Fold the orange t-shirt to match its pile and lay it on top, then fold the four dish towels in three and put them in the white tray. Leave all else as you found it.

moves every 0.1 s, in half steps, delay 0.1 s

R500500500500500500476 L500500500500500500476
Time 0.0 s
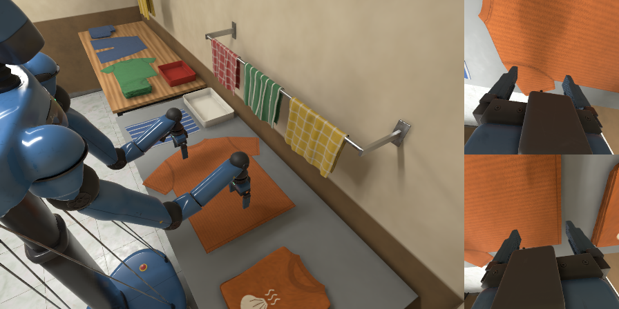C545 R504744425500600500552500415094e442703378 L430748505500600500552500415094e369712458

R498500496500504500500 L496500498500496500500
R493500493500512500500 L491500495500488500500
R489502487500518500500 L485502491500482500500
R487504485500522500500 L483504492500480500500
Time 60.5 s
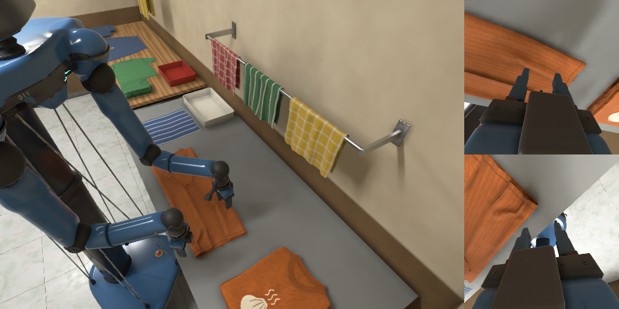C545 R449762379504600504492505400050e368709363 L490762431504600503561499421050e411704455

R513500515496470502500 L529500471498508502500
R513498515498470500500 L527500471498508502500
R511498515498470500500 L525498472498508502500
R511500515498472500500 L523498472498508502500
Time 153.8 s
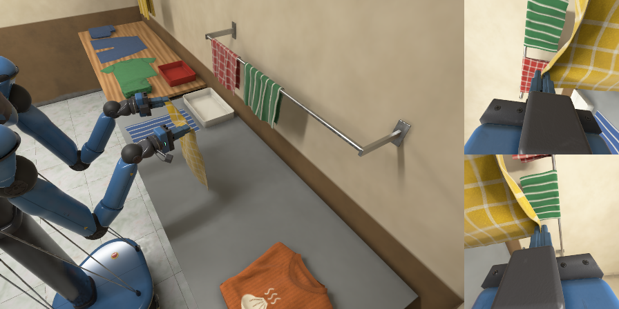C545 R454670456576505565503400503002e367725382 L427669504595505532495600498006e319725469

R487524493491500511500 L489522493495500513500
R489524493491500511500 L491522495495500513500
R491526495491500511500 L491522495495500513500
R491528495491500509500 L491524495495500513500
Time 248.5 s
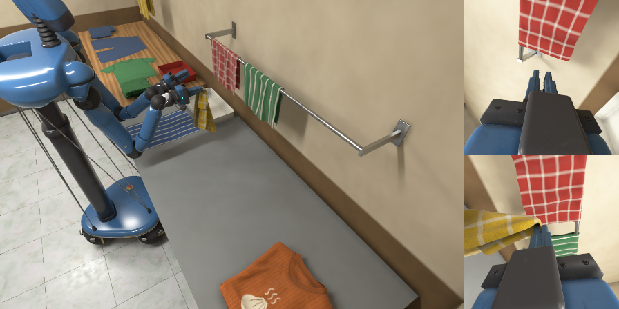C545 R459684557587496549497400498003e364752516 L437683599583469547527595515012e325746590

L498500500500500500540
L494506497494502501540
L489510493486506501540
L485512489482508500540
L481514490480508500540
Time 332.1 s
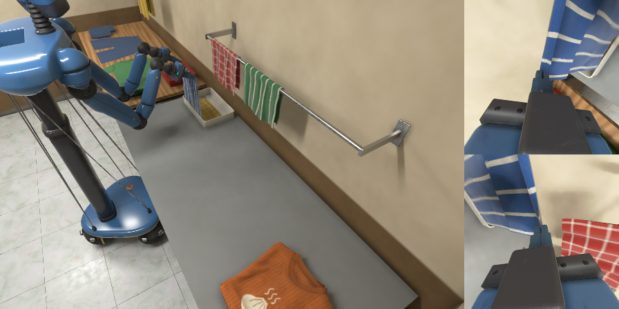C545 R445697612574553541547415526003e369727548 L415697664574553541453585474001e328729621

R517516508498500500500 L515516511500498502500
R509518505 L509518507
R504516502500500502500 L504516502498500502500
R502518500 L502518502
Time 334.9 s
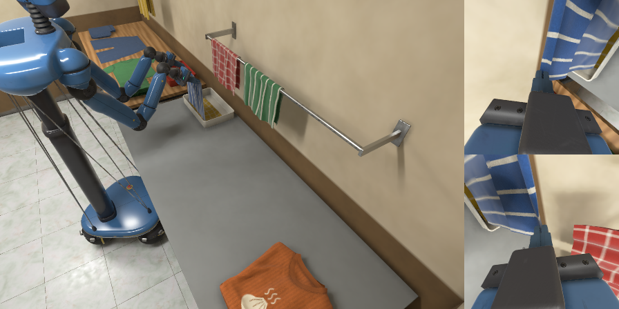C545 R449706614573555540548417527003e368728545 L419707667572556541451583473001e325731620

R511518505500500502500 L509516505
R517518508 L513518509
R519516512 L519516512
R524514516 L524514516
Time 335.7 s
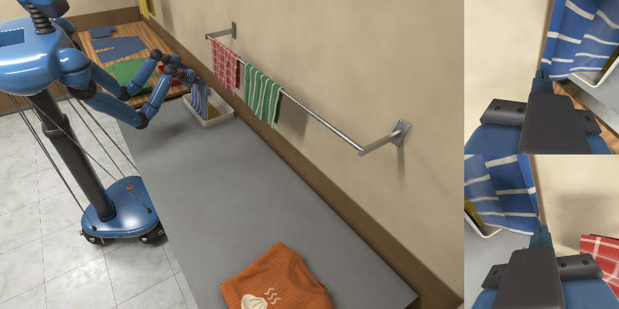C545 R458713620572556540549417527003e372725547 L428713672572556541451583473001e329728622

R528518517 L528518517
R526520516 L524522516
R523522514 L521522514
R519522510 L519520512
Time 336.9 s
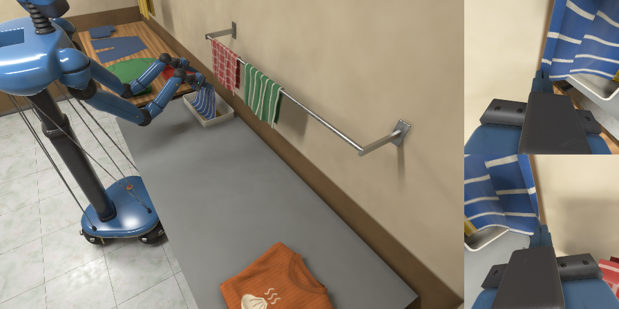C545 R467722625572556540549417527003e375723549 L438721678572556541451583473001e331726624

hold
hold
hold
hold
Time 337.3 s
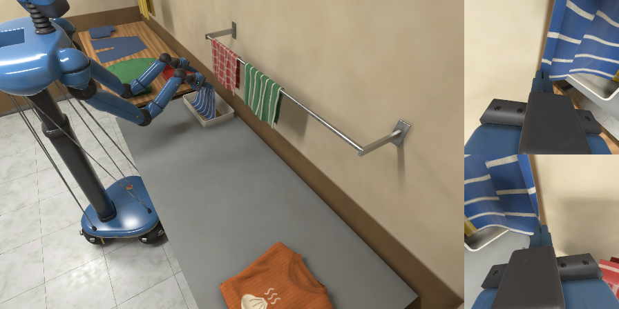C545 R467722625572556540549417527003e375723549 L438721678572556541451583473001e331726624

hold
hold
R500500500 L500500502
R507508505 L507508505
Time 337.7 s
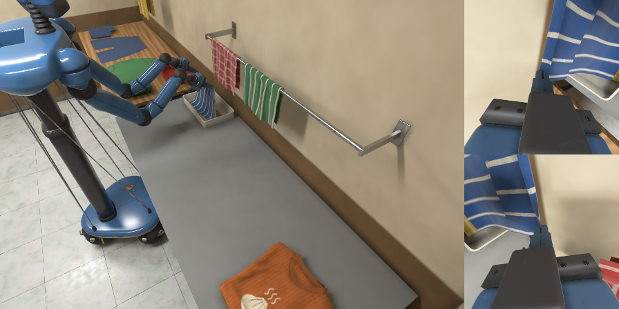C545 R467722625572556540549417527003e375723549 L438721678572556541451583473001e331726624

R515516511 L515518511
R521522512 L519524512
R523524512 L521526514
R523526514 L523526514
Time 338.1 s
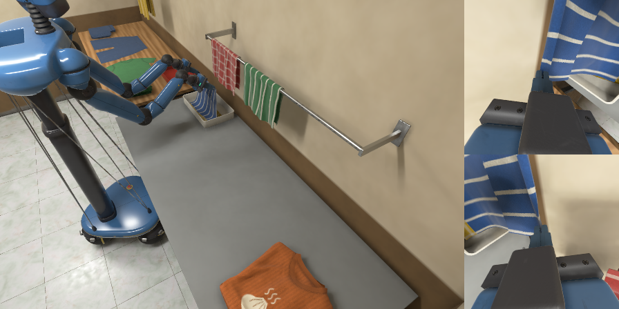C545 R471726628572556540549417527003e377721550 L441726680572556541451583473001e333725625

R523528514 L523528514
R523530514 L524532516
R526532516500498500500 L524532516
R528534515 L526534518
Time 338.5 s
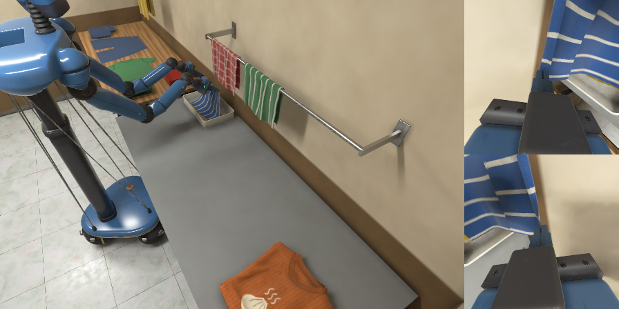C545 R476733631572556541549417527003e380718552 L447733684572556541451583473001e336722626

R528536517500500498500 L528536517500500498500
R528536517 L528536517
R526536516502500498500 L526536516502500498500
R519538512 L521536512
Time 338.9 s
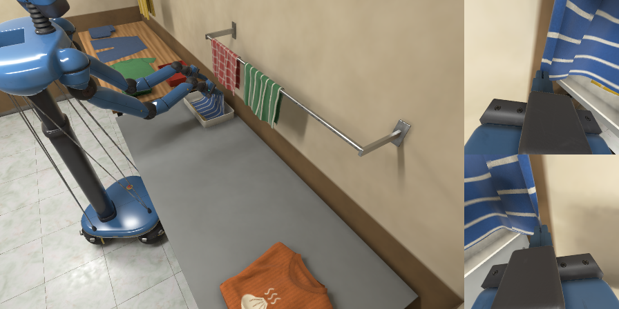C545 R483741635573555541548417527003e384713555 L453741688573555541452583473001e340718629

R513538507 L513538509
R508536503 L507536505
R504536502 L502536502
R498534498498500500500 L496532498
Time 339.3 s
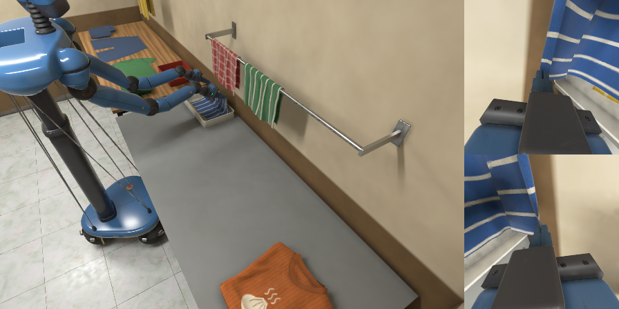C545 R486750637573555541548416527003e386710557 L456750689573555541452584473001e341716630

R489528495498500502500 L491528495498500502500
R483522492496500504500 L485524491497500506500
R481516488497500506500 L481518488497500506500
R479512486497500506500 L479512486497500506500
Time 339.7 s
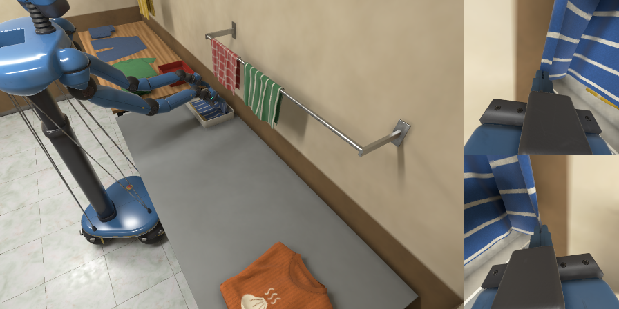C545 R483756636571557540550418529003e385712555 L454756688571557540450582472001e340718629

R479510486497500506500 L479508486497500506500
R479506486497500506500 L479506486497500506500
R481502488497500506500 L481504488497500506500
R487502493 L487500493
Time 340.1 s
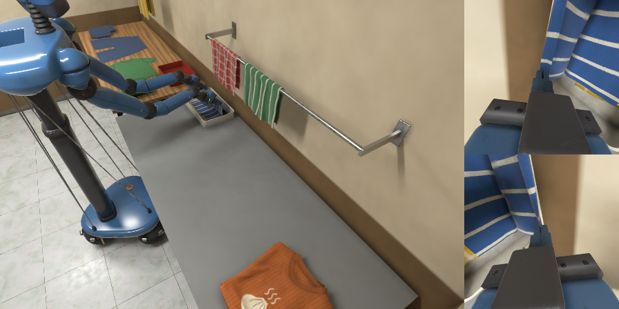C545 R479758633568562539554421531003e382716553 L449758685569562538446579470001e337721627

hold
hold
hold
hold
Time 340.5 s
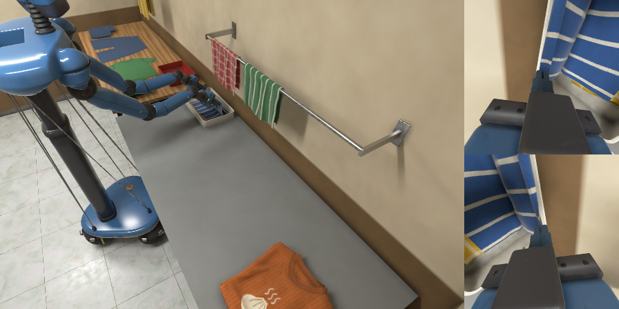C545 R478758632568563538555422531003e382717553 L448758685568563538445578469001e336722627

hold
R500498498
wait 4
R491506495496500504500 L491506495498500504500
R483512490495500509500 L483514490495500509500
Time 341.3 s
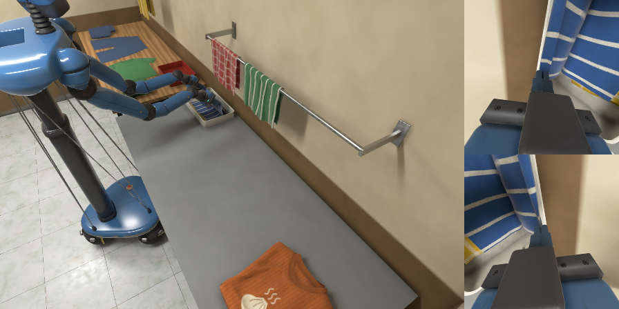C545 R477759632567564538556423532003e382717553 L447759684567564538444577469001e336722627

R479516486495500511500 L479518486493500511500
R476520484493500511500 L476520484493500511500
R476524482491500513500 L474524484493500513500
R474524482493500513500 L472526483493500515500
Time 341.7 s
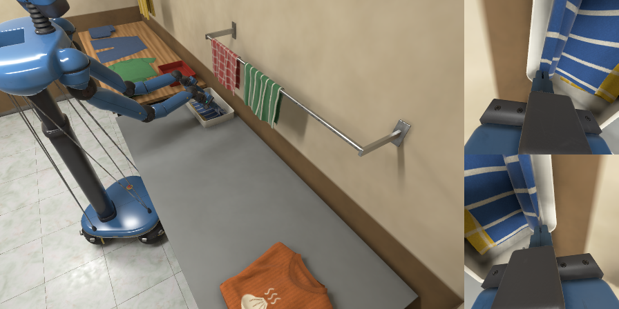C545 R472763628561572534562430536003e380719551 L442763681561571534438570465001e334723626

R472528483493502513500 L472528483491500515500
R470530481491502515500 L470528483491500515500
R470528483491500515500 L470528483493500513500
R472528483493500513500 L472530483493500513500
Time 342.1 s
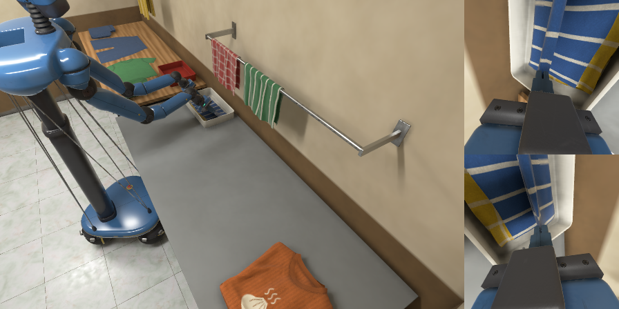C545 R466770624553580530569440539003e379721550 L436770677553579529431561461001e333725625

R474528484495500509500 L474528484495498511500
R477526486495500509500 L477524486495498509500
R481522488495500509500 L479522488495500509500
R485518489497500506500 L483520492497500506500
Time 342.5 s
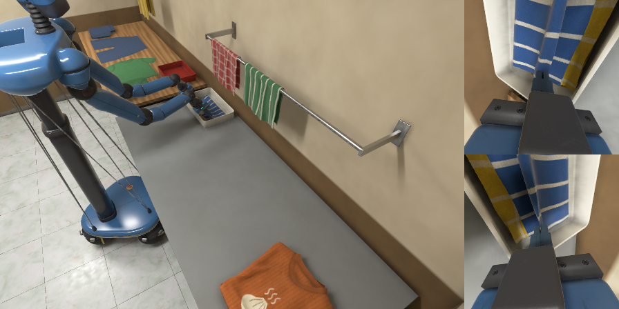C545 R460775621547584526573446541003e377722549 L431775674547584526427554458001e331726624

R491512493 L489512495498500504500
hold
hold
hold
L500500500
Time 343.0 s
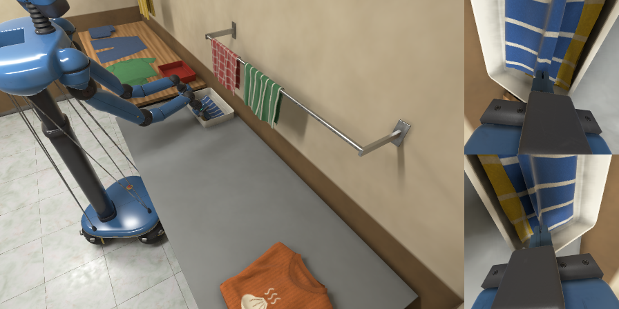C545 R459777621546585526574447542003e377723548 L430777673546585526426553458001e330727624

hold
R498500498 L496500498
R496502496 L491502495
R496504496 L489504493
R496504498 L491504495
L494502497
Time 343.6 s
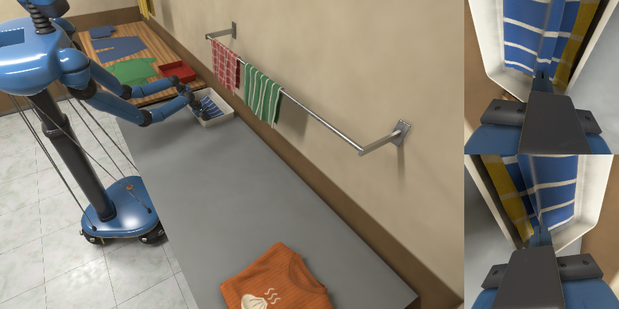C545 R459778620546585526574447542003e376723548 L428778672546585526426553458001e329728623

hold
hold
L500500500
R500498498500500500514 L500500500500500500515
hold
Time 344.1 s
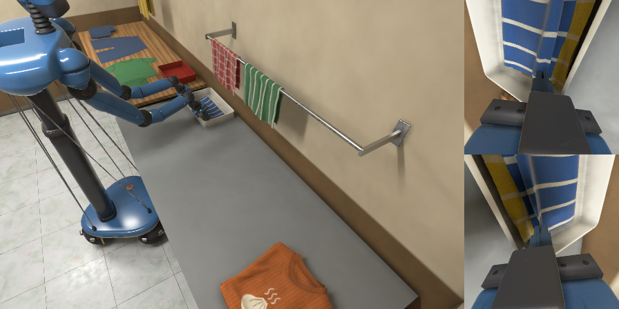C545 R458778620546585526574447542003e376724547 L428778672546585526426553458001e328728622

hold
hold
hold
hold
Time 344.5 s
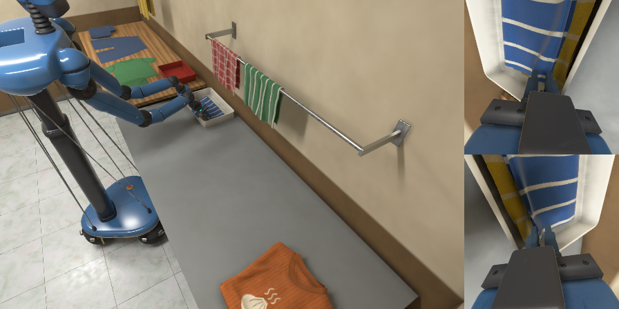C545 R458778620546585526574447542017e376724547 L428778672546585526426553458016e328728622

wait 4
R494490497 L496488496
R485478493500502500500 L491476495500502500500
R481470490 L487468491
R479464488500502500500 L485462491500502498500
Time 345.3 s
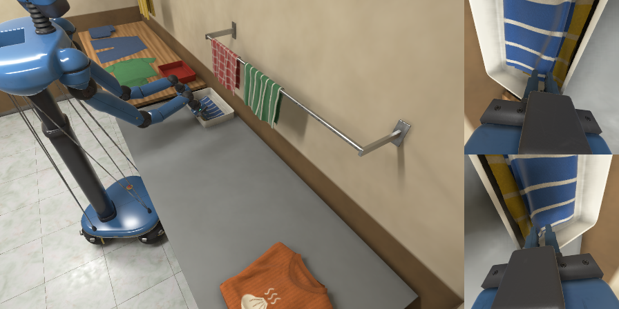C545 R456775619546585526574447541017e374726546 L426775671546585525426553459016e327729622

R479456488 L483458490
R481452488500500498500 L481452490502500498500
R481446490502500496500 L481446488
R481442490503498494500 L483442488504500496500
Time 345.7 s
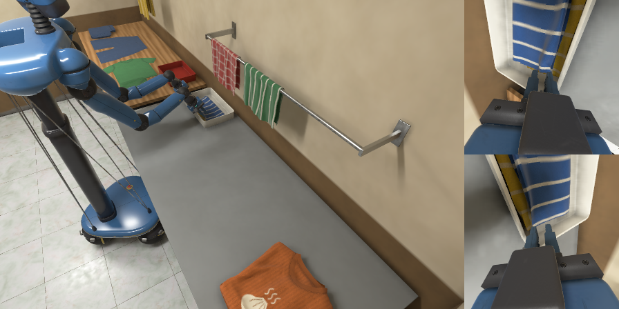C545 R452765616547584526574446540017e370729543 L422765669548584526426554460016e323732620

R481440488503498494500 L483440488505498491500
R483440488503500494500 L481442490503498492500
R485444491505500491500 L485444491503500492500
R487452493503498492500 L489452493505500493500
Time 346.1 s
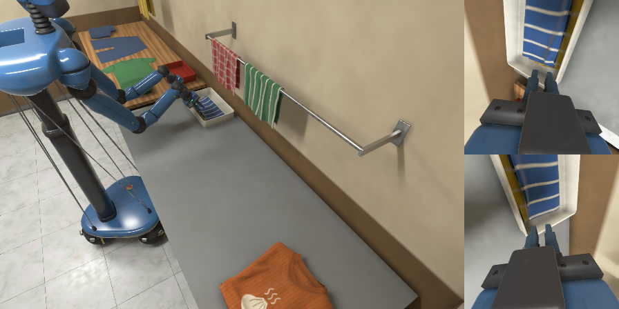C545 R448751614552581529571441539017e367731541 L418751666552580529430559460016e320734618

R493474495502500496500 L493472495
hold
hold
hold
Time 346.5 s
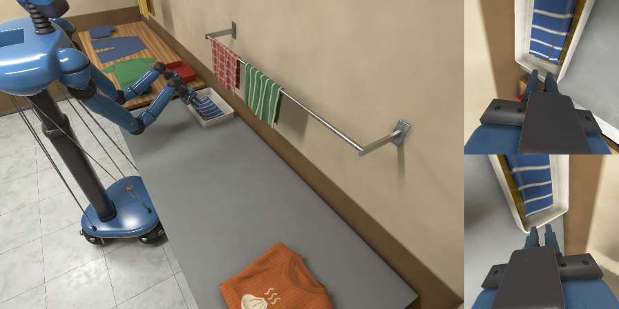C545 R447747613554579530569438538017e366731540 L417746665554579530431562462016e320734618

hold
R498498500 B500494500
B499483500
B499470500
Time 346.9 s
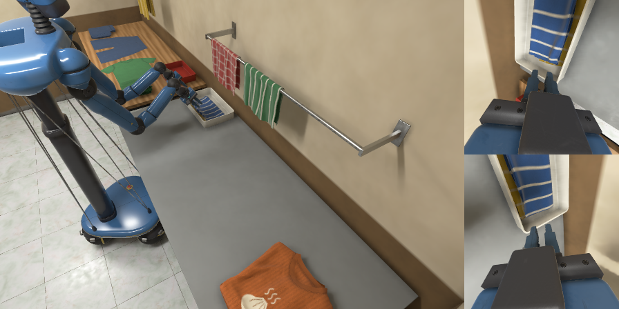C545 R447746612554579529569438539017e368731538 L418747665554579530431562461016e321734615

B499460500
B498452500
B498446500
B498444500
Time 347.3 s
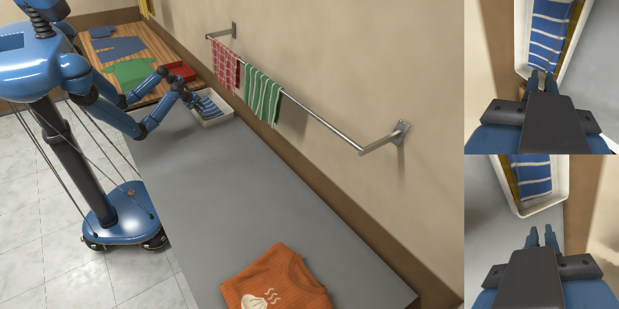C545 R456747595554579530569438538017e377731519 L427746647554579530431562462016e331734597

B498445501
B498449501
B498455500
B498463500
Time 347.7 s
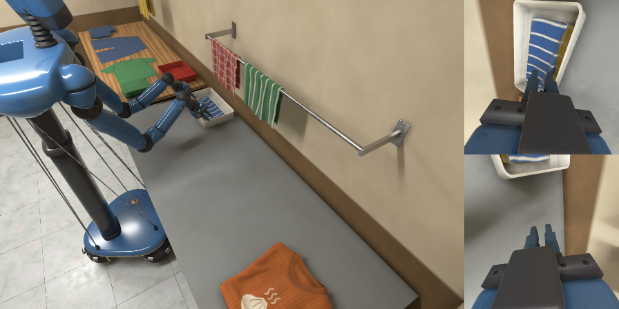C545 R467746573554579530569438538017e388731499 L438746626554579530431562462016e341734576

B499472500
B500483500
hold
hold
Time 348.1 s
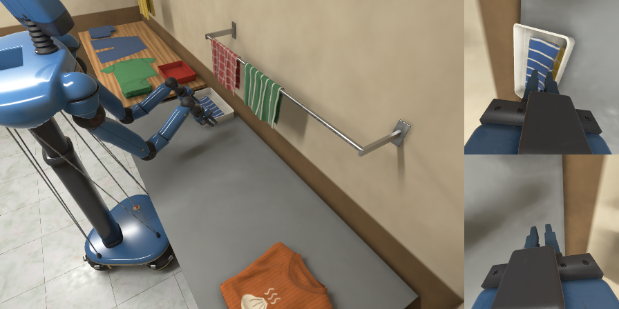C545 R472746563554579530569438538017e392731491 L443746615553579531431562462016e345734568

hold
hold
hold
hold
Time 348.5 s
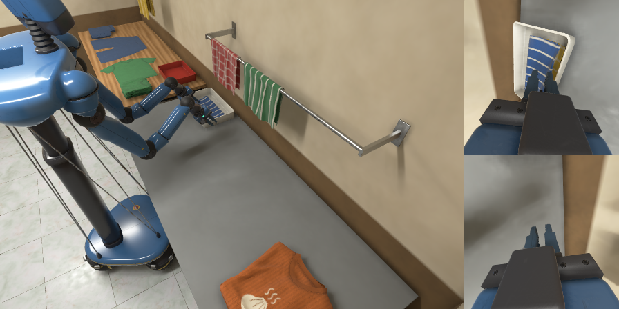C545 R471746565554579530569438539017e391731492 L442747617554579530431562461016e345734569

hold
hold
hold
hold
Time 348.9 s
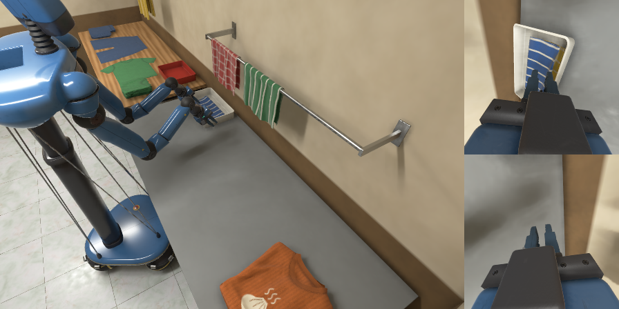C545 R472747564554579530569438539017e391731491 L443746616554579530431562462016e345734569

R502494498505498493525 L503494494503502494525
R505488493511494489500 L509488487507504485500
R507484493515492485500 L511482485510506481500
R507484493514492483500 L511482485510506479500
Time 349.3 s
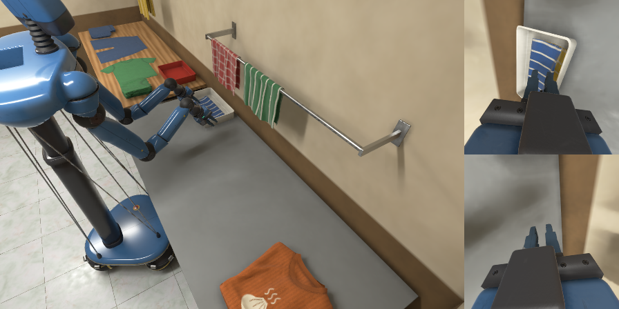C545 R473745564557574536564433537033e389734488 L444745615560574532435568465025e341735567

R508482495516492482500 L511482487510506477500
R508480497516490480500 L513480487512506477500
R510482497516490476500 L515478487512506475500
R512480495518490476500 L515476487512506473500
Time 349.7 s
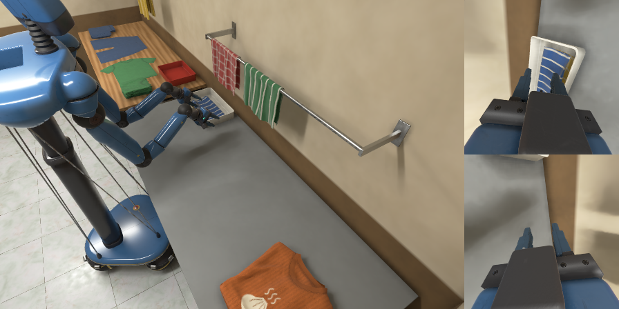C545 R474741563564560548550420532042e384737481 L447740612573559534447581474041e335738563

R512476495518490474500 L515476487514506473500
R512474495517490472500 L517474486513506471500
R512476495517492472500 L515474489513506469500
R514476497519494472500 L513474491513506469500
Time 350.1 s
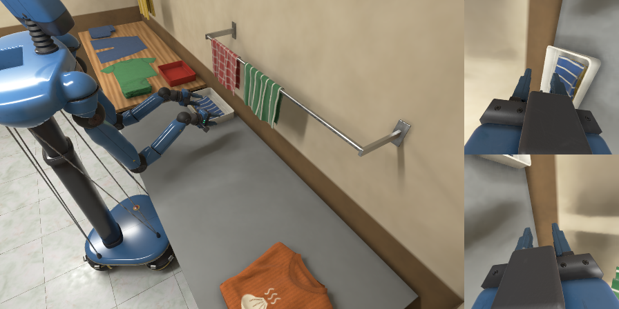C545 R477736562570539560531408524042e380739475 L450735609585538535465592485041e329740560

R516474497521496472500 L515470493513504469500
R514472497521500472500 L515470493513502469500
R514470497524502474500 L514470495513502467500
R514472497524502474500 L514470497513502467500
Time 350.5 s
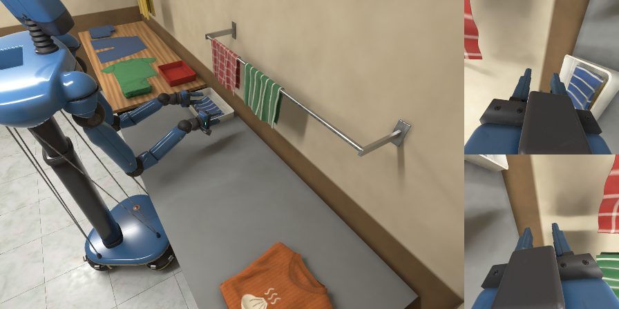C545 R480730561575513565510401509042e377740471 L453729607593513535488599495041e326741559

R516470499523502472500 L514468497513502467500
R516470499523502472500 L514466499513502467500
R516470499524502474500 L514466501513500467500
R516470501524502474500 L516466501513500467500
